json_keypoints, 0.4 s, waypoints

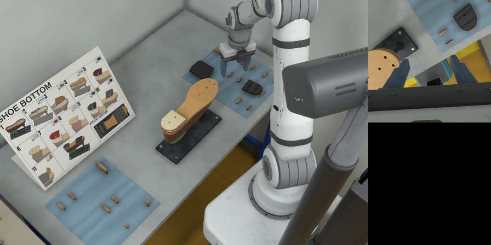R 459 -233 209, -1 1 -100, -36 -93 0, 72. Base. Camera -173 576 1272, 44 -40 -80, -67 -74 1
{"arm": {"points": [459.7, -233.7, 328.5, 475.5, -190.1, 208.7, 442.0, -275.9, 208.4]}, "base": [0.0, 0.0, 0.000]}

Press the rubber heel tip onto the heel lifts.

{"arm": {"points": [459.9, -335.2, 254.9, 455.0, -289.5, 134.9, 463.9, -381.2, 134.9]}}
